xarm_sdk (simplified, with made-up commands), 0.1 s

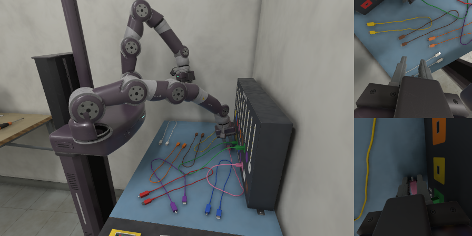R 563 190 19, 24 19 -95, 96 6 26, 20. L 340 290 256, 18 -16 -97, -68 -74 -1, 30. Base. Camera 464 -731 562, -17 90 -40, 98 17 -3
right.set_servo_cartesian([563.2, 189.7, 18.9, 164.9, -9.7, 95.9])
right.set_gripper_position(181)
left.set_servo_cartesian([339.6, 289.6, 256.1, -179.7, -14.0, -42.7])
left.set_gripper_position(274)
base.move(0.0, 0.0, 0.0)

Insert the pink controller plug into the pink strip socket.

right.set_servo_cartesian([564.6, 189.9, 17.6, 164.5, -9.7, 96.0])
right.set_gripper_position(3)
left.set_servo_cartesian([339.9, 289.7, 256.0, -179.7, -13.9, -42.7])
base.move(0.2, 0.0, 0.0)
